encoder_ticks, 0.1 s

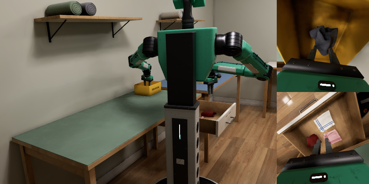R joints 53 30 -76 112 59 -96 18, 466 -81 903, 0 -1 -100, -85 52 0, 16. L joints 65 42 -76 40 75 -62 -12, 755 566 861, 21 10 -97, 18 97 13, 42. Torso joints 734. Base. Camera -1440 -328 1387, 88 40 -24, 40 -91 -6
2654,2394,1182,3325,2714,955,2250,16,2792,2528,1185,2501,2902,1345,1907,42,734,0,0,2048

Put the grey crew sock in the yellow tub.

2654,2394,1182,3325,2714,955,2250,50,2792,2529,1185,2503,2902,1344,1903,51,734,0,0,2048
